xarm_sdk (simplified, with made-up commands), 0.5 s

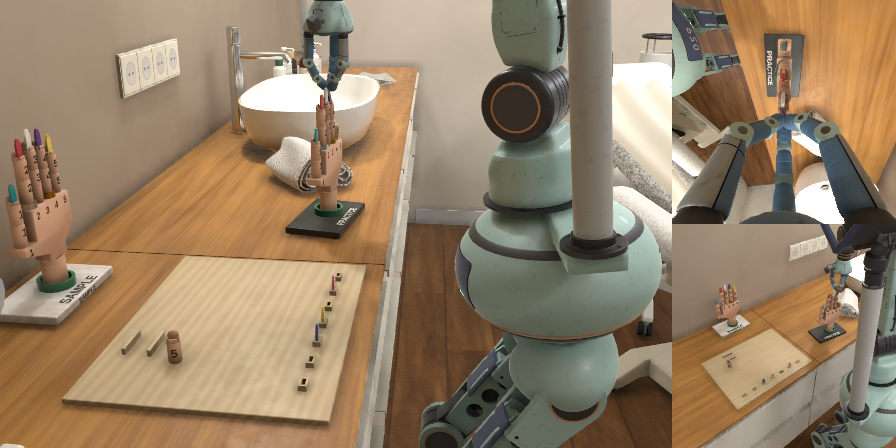R 318 -163 274, 1 0 -100, 77 -64 1, 0, tips 0 -7 148, 6 3 146, -6 4 148. Base. Camera 150 1108 482, 12 -93 -36, -99 -12 -1
arm.set_servo_cartesian([318.5, -163.4, 274.3, 179.6, -0.2, 50.5])
arm.set_gripper_position(0)
arm.move_thumb(0.0, -7.0, 147.6)
arm.move_index(5.9, 3.5, 146.3)
arm.move_middle(-6.0, 3.6, 147.9)
base.move(0.0, 0.0, 0.0)

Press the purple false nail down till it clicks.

arm.set_servo_cartesian([317.7, -163.0, 273.4, 179.9, -0.2, 50.5])
arm.move_thumb(0.0, -2.1, 144.7)
arm.move_index(1.7, 0.6, 144.3)
arm.move_middle(1.1, -0.8, 144.2)
